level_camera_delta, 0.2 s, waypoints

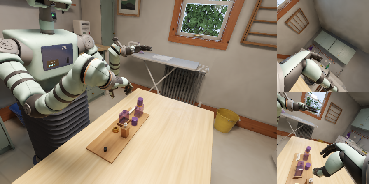R -49 273 495, -3 90 43, 87 -19 46, 44, tips 13 11 105, 20 68 105, 5 67 105. L 32 143 755, 41 -7 -91, -89 19 -42, 81, tips 13 10 103, 18 -89 104, 3 -89 105. Camera 518, 4 46 89, 100 -10 0

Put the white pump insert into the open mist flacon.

R515546507476468491501t500500500i500500500m500500500 L500500500
